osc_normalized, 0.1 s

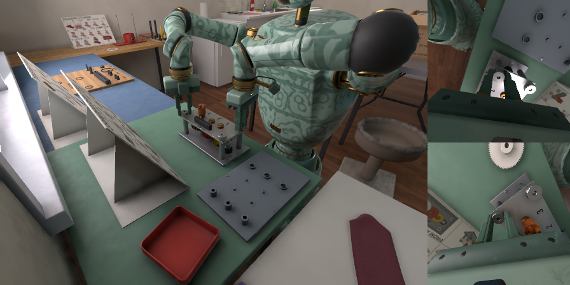R 524 -111 107, 1 1 -100, -96 29 -1, 25. L 413 68 106, 1 0 -100, 93 37 1, 23. Base. Camera 791 509 461, -43 -68 -59, -84 54 -1

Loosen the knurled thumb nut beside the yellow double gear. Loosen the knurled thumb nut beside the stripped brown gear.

[0.000, 0.000, 0.000, -0.003, -0.001, 0.358, 0.66, 0.000, 0.000, 0.000, -0.001, -0.001, 0.355, 0.66, 0.000, 0.000, 0.000]
